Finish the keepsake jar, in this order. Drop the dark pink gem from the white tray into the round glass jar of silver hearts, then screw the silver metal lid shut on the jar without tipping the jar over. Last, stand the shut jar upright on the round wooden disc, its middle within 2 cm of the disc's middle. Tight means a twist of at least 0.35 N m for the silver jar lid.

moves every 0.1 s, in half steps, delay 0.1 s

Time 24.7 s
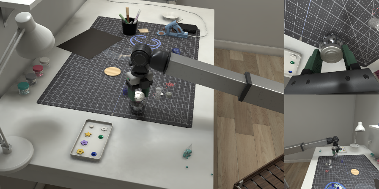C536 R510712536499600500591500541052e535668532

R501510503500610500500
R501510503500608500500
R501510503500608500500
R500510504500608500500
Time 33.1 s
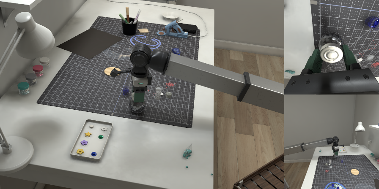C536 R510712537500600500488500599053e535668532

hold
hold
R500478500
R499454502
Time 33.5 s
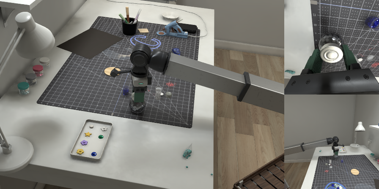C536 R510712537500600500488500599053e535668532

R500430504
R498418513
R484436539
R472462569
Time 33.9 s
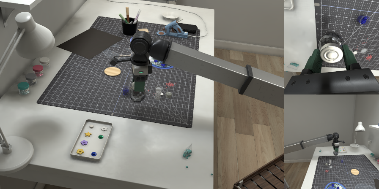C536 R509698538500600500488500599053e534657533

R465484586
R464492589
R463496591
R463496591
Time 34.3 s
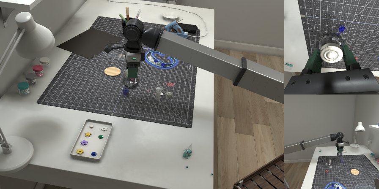C536 R501695556500600500488500599053e527652548

R463496591
R463496591
R463496591
R464494592
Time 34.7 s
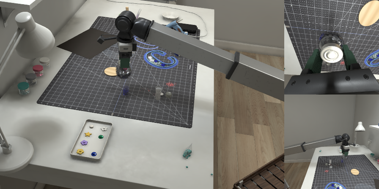C536 R493695576500600500488500599053e518652566

R464494589
R463496591
R462498588
R464502587
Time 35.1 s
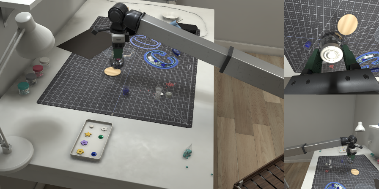C536 R485695595500600500488500599053e509652584

R472520569
R483544547
R493558523
R501556507
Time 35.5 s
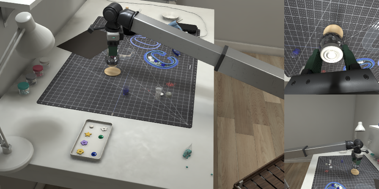C536 R479702608500600500488500599053e502657598

R503540499
R502524501
hold
R502498501
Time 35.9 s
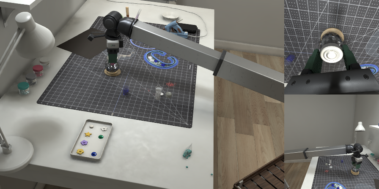C536 R479711608500600500488500599053e502666599

hold
hold
hold
hold
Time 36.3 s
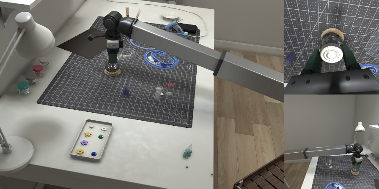C536 R479711608500600500488500599053e502666598

hold
hold
hold
hold
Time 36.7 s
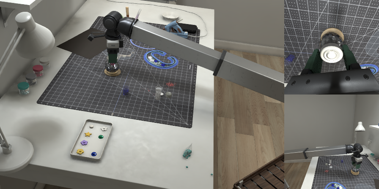C536 R479711608500600500488500599053e502666598

hold
hold
hold
hold
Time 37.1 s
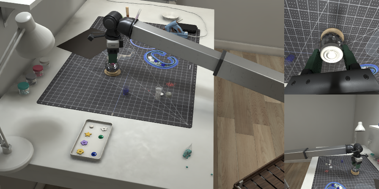C536 R479711608500600500488500599053e502666598

hold
hold
hold
hold
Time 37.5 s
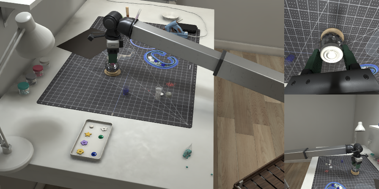C536 R479711608500600500488500599053e502666598

hold
R502500501498500499526
hold
hold
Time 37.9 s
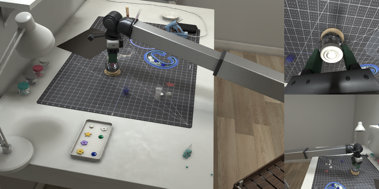C536 R479711608500600500488500599067e502666599

hold
hold
R500482500
R502460501
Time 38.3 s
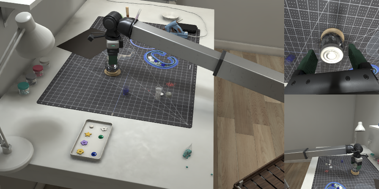C536 R479711608500600500488500599079e502666599

R505440503500500509500
R512432504498500521500
R519440503496500529500
R523454503495500536500
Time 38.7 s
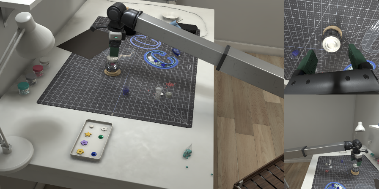C536 R480699608490600499488500599079e506657599

R525464504496500538500
R525468504496500538500
R525466504496500538500
R525466504495500540500
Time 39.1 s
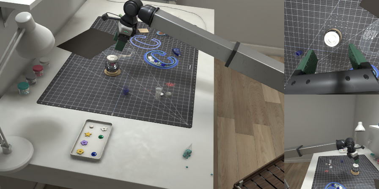C536 R485692609463593496488500599079e523652600

R525466504495500540500
R524466506494500538500
R522468505495500536500
R519472503495500531500
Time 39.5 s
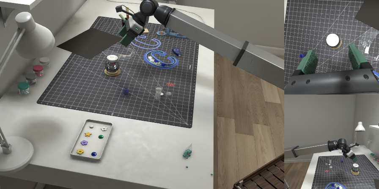C536 R490685609439579493488500599079e540652602

R514480503497500519500
hold
R501496503501500503500
hold
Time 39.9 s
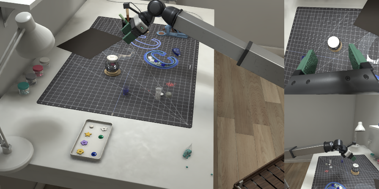C536 R492682610430571491488500599079e548653603

hold
R504498502
hold
hold
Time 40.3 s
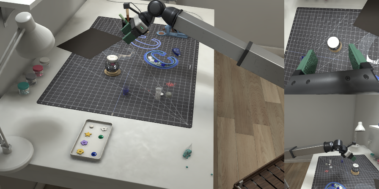C536 R492682610430571492488500599079e548653603

hold
hold
hold
hold
